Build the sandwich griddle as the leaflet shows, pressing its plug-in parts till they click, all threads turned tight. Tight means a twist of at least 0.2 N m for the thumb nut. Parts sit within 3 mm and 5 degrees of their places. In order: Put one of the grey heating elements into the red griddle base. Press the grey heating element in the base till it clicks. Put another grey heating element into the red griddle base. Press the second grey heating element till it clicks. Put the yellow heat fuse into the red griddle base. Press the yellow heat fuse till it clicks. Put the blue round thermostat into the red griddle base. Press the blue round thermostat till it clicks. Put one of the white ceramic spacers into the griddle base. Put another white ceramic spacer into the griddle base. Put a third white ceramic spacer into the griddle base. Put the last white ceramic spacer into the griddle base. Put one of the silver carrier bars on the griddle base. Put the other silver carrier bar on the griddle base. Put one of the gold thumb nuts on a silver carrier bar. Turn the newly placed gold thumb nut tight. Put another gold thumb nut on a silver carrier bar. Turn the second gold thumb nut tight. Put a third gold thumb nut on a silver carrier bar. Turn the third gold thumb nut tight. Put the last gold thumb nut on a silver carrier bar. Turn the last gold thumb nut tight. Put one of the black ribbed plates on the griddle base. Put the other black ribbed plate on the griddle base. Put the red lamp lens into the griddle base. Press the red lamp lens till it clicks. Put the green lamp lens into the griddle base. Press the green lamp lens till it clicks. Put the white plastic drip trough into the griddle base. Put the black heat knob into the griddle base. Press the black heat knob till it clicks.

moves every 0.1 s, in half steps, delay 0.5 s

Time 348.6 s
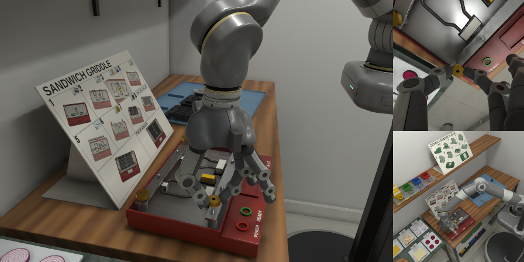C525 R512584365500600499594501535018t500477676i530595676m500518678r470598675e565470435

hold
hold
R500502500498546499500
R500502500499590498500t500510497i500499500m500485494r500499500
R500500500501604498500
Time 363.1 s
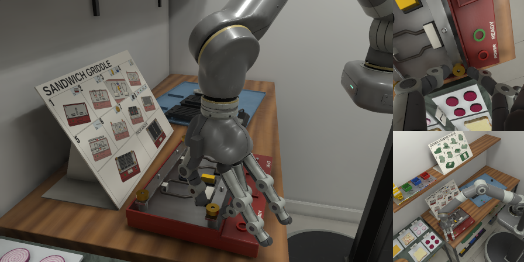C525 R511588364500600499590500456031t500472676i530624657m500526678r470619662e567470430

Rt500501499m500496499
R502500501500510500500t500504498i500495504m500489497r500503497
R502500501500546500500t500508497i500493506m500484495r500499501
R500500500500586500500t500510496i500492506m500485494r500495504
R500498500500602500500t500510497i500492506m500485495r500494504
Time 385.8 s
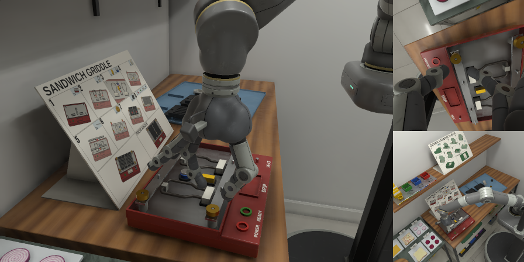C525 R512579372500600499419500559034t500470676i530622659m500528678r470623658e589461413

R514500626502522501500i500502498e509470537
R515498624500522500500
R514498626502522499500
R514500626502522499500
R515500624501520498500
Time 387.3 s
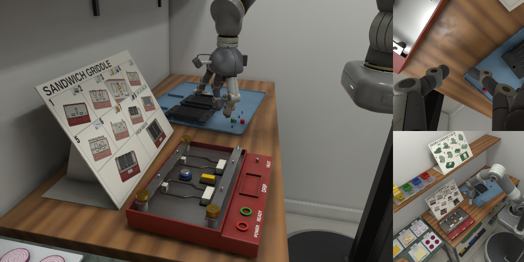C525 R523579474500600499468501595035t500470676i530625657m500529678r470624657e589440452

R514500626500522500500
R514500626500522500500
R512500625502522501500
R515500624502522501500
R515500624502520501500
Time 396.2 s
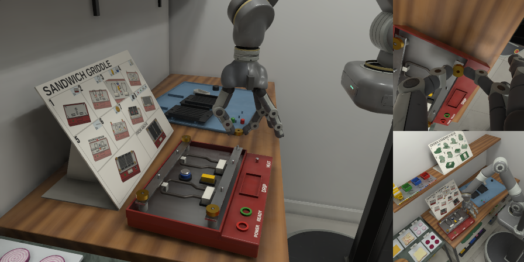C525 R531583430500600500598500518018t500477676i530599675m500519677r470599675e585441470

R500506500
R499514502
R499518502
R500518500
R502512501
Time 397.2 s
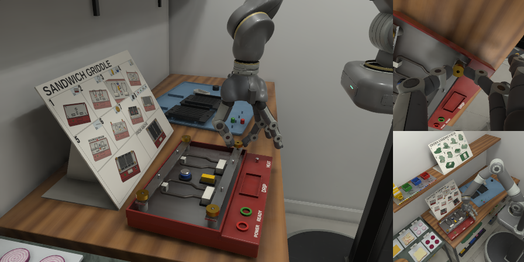C525 R531588429499600500598501518018t500477676i530599675m500519677r470599675e581444469

R500500500500546500500
R502500501500584500500t500510496m500486495r500499500
R502500501500602500500
R500500500500606500500
R500500500500606500500r500497501
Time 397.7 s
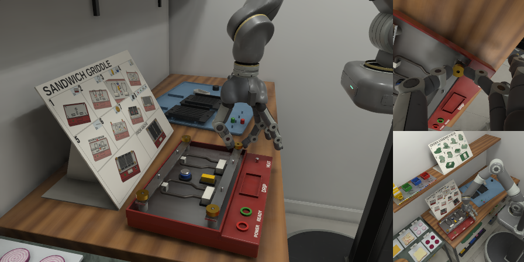C525 R531589429499600500598501518018t500477676i530599675m500519677r470599675e581444469

R501498498500604500500
R500498500500604500500e514494462
R500500500500604500500
R501500498500606500500
R500498500499606502500
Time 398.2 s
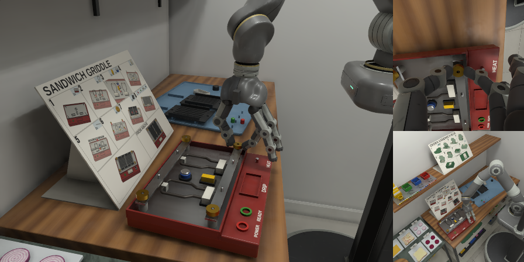C525 R531589429499600500579501439018t500478675i530599675m500519677r470598675e584442461

R500498500499604502500
R500500500500604500500
R500500500500604500500
R500498500500604500500
R500498500500604500500
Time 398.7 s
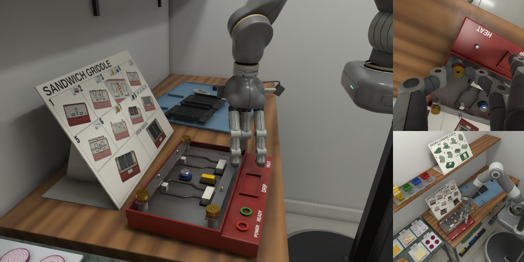C525 R531589429500600500490500400018t500478675i530599675m500519678r470595676e587441452

R498500499499604502500e515504460
R498500499499604502500
R500498500499604502500
R499498502500604500500
R499498502500604500500
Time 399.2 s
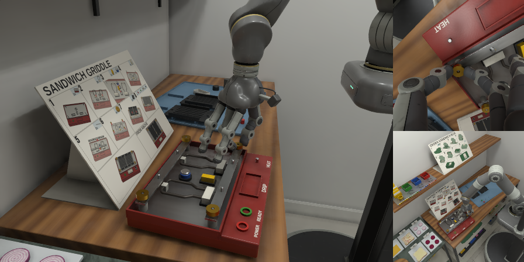C525 R531588429500600501411500455018t500478675i530599675m500520678r470595676e590442443

R499500502499604502500
R499498502499604502500
R499498502500604500500e519516453
R499500502500606500500
R499498502501604502500t500510497m500485495
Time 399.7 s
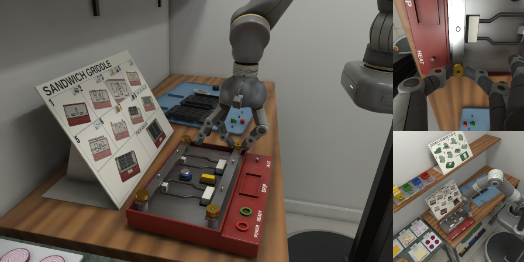C525 R530589429500600501420500560018t500478675i530599675m500519678r470595676e594444433

R501498502499604502500t500507498m500489496
R501500502500606500500t500503499m500496499
R500500500500598500500t500499500m500501500
R500500500500560500500t500498500m500502500
Rt500497500m500503500
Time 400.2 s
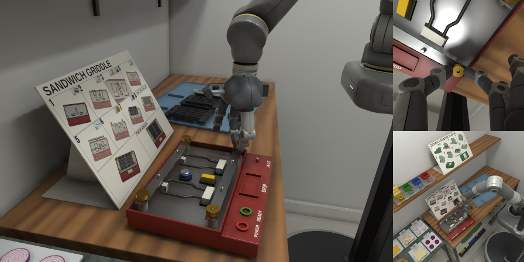C525 R530589429499600501508499600018t500478675i530599675m500519678r470595676e599448421

R499500502500502500500t500496500m500503500
hold
Ri500509495m500503500r500510495
R502500501500492500500i500515491r500517491
R502498501500454500500i500518488r500517490
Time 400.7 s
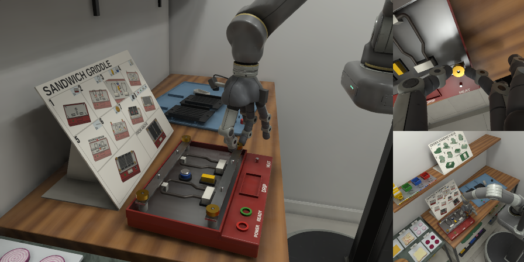C525 R530588429500600500569500573024t500475676i530599675m500522678r470595676e602453413

R500498500500416500500t500499500i500515489r500516489
R499498502500398500500i500508493m500501500r500513490
R500498500501396498500i500507494r500510492
R500498500501396498500
R500498500500396500500
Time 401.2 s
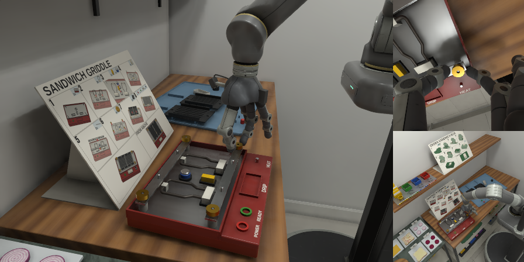C525 R531588429500600500557500582030t500472676i530613667m500526678r470610668e601451415

R500498500500396500500i500501499
R502498501500396500500r500501499
R500500500500398500500e487490532
R500500500501398498500
R500500500501396498500i500502498
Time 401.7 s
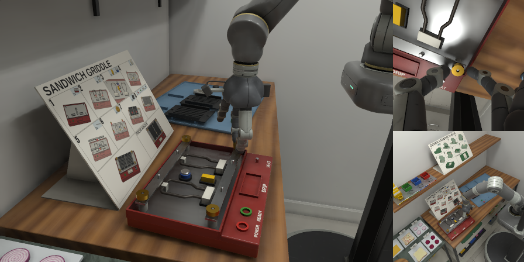C525 R530588429500600501472499596032t500471676i530624658m500527678r470623658e597445428

R500500500500396500500
R500500500500396500500
R500500500501398498500i500503497
R500500500501398498500
R499500502500396500500
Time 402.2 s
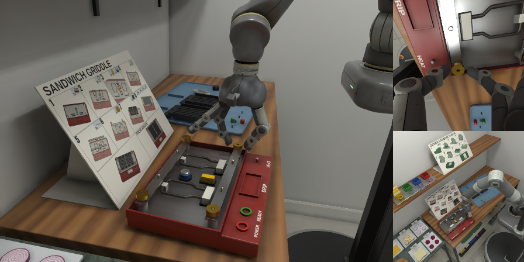C525 R531588429500600501404499528032t500471676i530623659m500527678r470624657e593442438

R501498502500396500500
R502498501501398498500
R500500500501398498500e489502524
R500502500501396498500
R500500500500396500500
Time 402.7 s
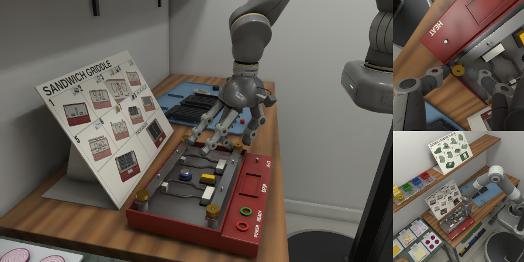C525 R530588429499600501425500434032t500471676i530623659m500527678r470625657e589441448

R500500500500398500500
R500500500500398500500
R500500500501396498500
R500500500501396498500
R500502500500396500500t500504500i500502498m500495500
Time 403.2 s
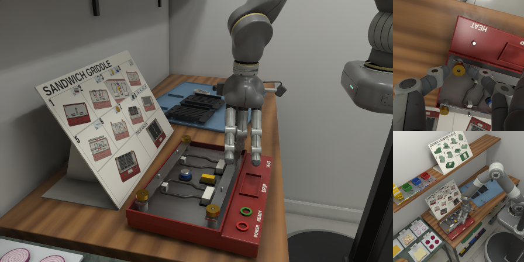C525 R531588429500600501515501401032t500471676i530622659m500527678r470625657e586441456

R500502500500398500500t500505500m500494500
R500500500500404500500m500494500e490506522
R500500500500442500500t500505500m500494500
Rt500505500m500499499
Rm500500499
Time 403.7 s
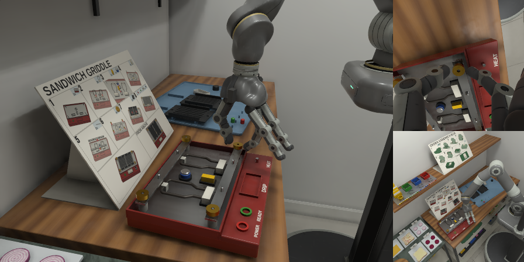C525 R530588429500600501591501459032t500471676i530622659m500527678r470625657e583443465

R500500500500510500500t500503499i500502498m500492498r500499501
R500500500500548500500t500506497i500499501m500485495r500493506
R500500500500586500500t500509496i500495504m500481493
R500500500500600500500i500492506r500492506
R500500500500604500500t500510497i500492506m500483494r500492506
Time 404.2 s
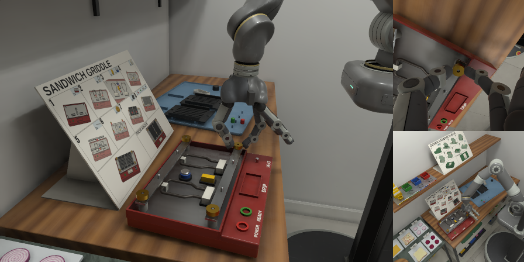C525 R531588429499600501599501514021t500477676i530621660m500521678r470625657e581444468

R499500502499604502500i500492506r500492506
R499500502499602502500i500492505r500492505
R500500500500604500500i500495503r500492505
R500500500500604500500r500492505e514498464
R499500502499602502500i500496502r500492505
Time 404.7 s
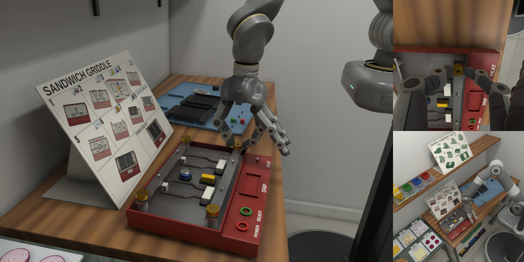C525 R531588429500600501587501452018t500478675i530615665m500519678r470616664e583442462

R499500502499604502500i500495503r500492504
R499500502500604500500
R500500500500602500500i500496502r500496502
R500500500500602500500r500496501
R499500502499604502500
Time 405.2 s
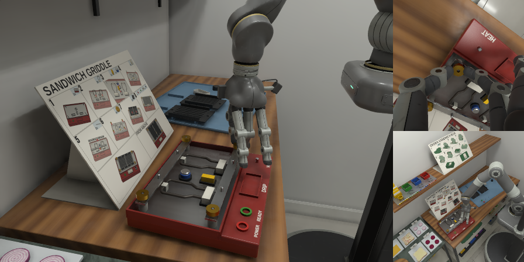C525 R531588429500600501507501400018t500478676i530606671m500519678r470604672e587441453

R499500502499604502500i500498501e516502463
R502500501499602502500
R502500501500602500500
R499500502500604500500
R500500500499604502500
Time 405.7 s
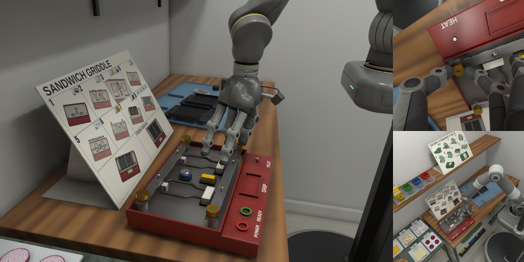C525 R530588429500600501420500440018t500478676i530600674m500519678r470595676e590442445

R502500501499604502500
R502500501499602502500
R500500500500602500500e516512457
R500500500500604500500
R500500500499604502500
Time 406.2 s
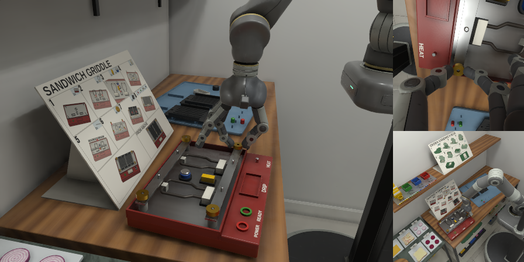C525 R530588429500600501406500535018t500478676i530598675m500519678r470594676e594443435

R502500501499602502500
R500500500500602500500t500507497i500499500m500487495
R500500500500602500500t500502499m500496499
R500500500500596500500t500499500i500501500m500501500e520528449
R500500500500560500500t500498500i500501500m500502500
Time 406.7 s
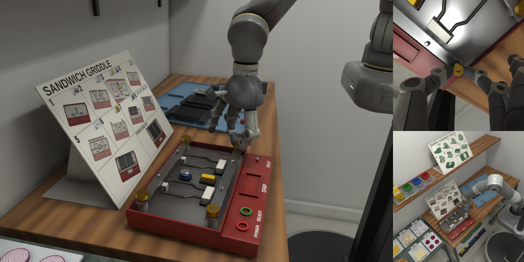C525 R530588429500600500489500599018t500478676i530598675m500519678r470594676e598447424

Rt500497500m500503500
Rt500496500m500504500
Rt500495500i500513492m500505499r500513493
Ri500519488r500522488
R500500500500496500500t500498500i500519487m500502500
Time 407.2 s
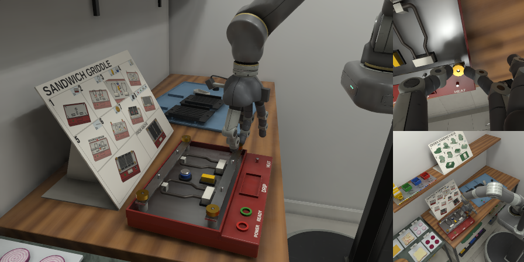C525 R531588429500600500566500575021t500477676i530599675m500521679r470594676e602453413

R500500500500464500500i500513490r500513492
R500498500500422500500i500508493r500511492
R501498502500400500500i500505495r500508493
R501498502500396500500i500503497
R500498500500398500500r500502498
